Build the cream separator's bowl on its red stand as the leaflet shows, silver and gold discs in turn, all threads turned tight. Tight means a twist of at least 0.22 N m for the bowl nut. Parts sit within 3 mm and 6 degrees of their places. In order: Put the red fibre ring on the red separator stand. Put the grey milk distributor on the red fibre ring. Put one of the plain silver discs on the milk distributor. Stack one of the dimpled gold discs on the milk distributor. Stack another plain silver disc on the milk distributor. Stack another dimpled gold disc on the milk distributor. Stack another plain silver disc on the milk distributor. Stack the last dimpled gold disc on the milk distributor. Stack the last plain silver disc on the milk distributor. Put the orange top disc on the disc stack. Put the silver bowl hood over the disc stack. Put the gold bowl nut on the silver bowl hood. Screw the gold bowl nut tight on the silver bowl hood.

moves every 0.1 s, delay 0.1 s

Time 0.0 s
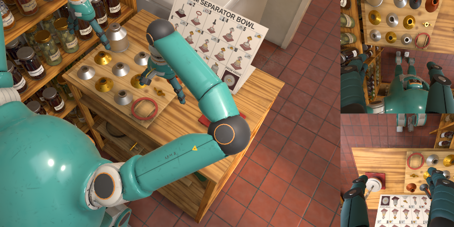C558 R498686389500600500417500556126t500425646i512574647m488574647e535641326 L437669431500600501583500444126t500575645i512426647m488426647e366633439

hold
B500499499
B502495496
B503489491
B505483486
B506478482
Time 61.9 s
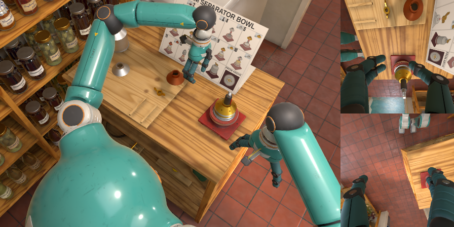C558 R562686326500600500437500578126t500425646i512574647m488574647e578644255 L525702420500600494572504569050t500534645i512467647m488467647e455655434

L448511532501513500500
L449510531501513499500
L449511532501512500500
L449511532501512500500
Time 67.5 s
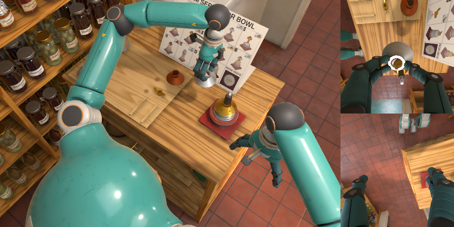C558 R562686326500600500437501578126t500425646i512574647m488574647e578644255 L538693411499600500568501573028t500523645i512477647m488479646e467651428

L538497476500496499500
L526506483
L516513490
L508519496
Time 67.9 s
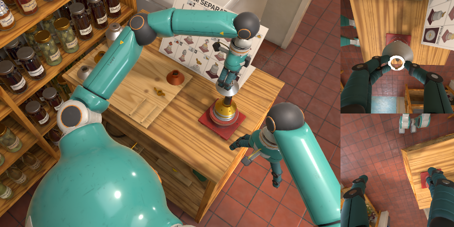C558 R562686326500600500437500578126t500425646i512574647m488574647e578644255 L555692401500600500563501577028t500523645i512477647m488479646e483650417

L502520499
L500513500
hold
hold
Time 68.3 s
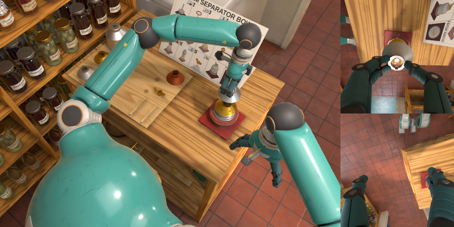C558 R562686326500600500437500578126t500425646i512574647m488574647e578644255 L557699400500600500563500577028t500523645i512477647m488479646e485653418

L499511501496500500500
L499521502493499500500
L500524502494499501500
L500519500
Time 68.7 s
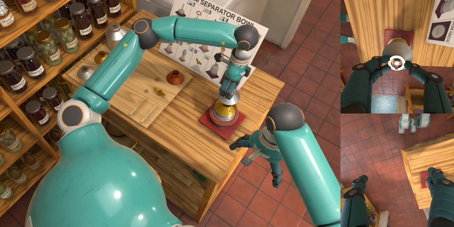C558 R562686326500600500437500578126t500425646i512574647m488574647e578644255 L557704400500600495563504578028t500523645i512477647m488479646e484656420

L500517499
L500517499
L500519500
L500520500
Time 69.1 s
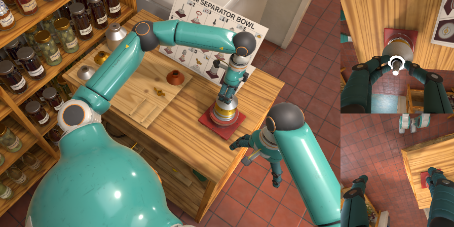C558 R562686326500600500437500578126t500425646i512574647m488574647e578644255 L557711400500600492563506578028t500523645i512477647m488479646e484660421

L500513500i500514496m500512497
hold
hold
hold
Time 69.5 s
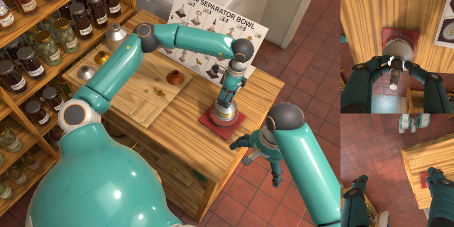C558 R562686326500600500437500578126t500425646i512574647m488574647e578644255 L557717400500600492563506578028t500523645i512477647m488479647e484663422

Lt500492498i500507498m500506498
L500498500t500499500i500499500m500500499
L500496500t500501500i500498500m500498500
L500492500t500502500i500497500m500497500
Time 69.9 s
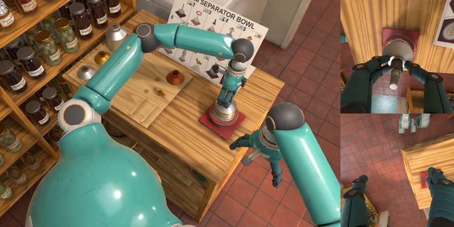C558 R562686326500600500437500578126t500425646i512574647m488574647e578644255 L557717400500600492563506578029t500524645i512477647m488479647e484662422

L500484500t500504500i500497500m500496500
L498475501t500508500i500493500m500490500
L492465505t500508500i500493500
L483461512
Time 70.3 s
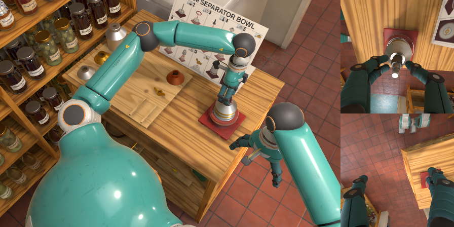C558 R562686326500600500437500578126t500425646i512574647m488574647e578644255 L557710400499600492563506578038t500528646i512473647m488474647e484660421

L468471522500501500500t500503500e469484515
L455487529500503500500
L449499533501505500500
L448505534501508500500
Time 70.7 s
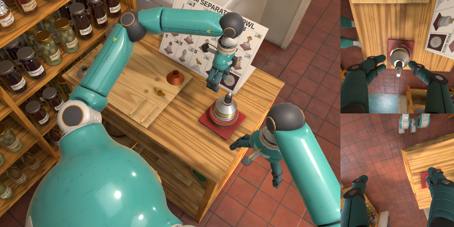C558 R562686326500600500437500578126t500425646i512574647m488574647e578644255 L544698408500600493564506577049t500534646i512467647m488467647e471654427

L449509534500511500500
L449509533500513499500
L449509533501514499500
L450508533501514500500e448505507
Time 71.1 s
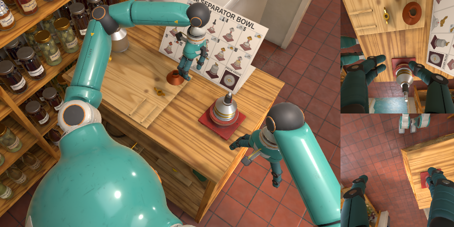C558 R562686326500600500437500578126t500425646i512574647m488574647e578644255 L521701423500600494575504566050t500534646i512467647m488467647e448657437

L450508533501514500500
L450508533501514500500
L449509533501514500500
L449509533501514500500
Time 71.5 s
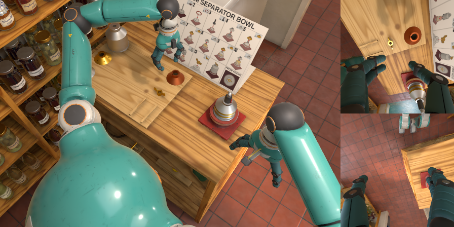C558 R562686326500600500437500578126t500425646i512574647m488574647e578644255 L499705436500600495587502549050t500534646i512467647m488467647e425660438

L449509533501514500500
L450509533501514500500
L450508534502514499500
L449508534502514499500
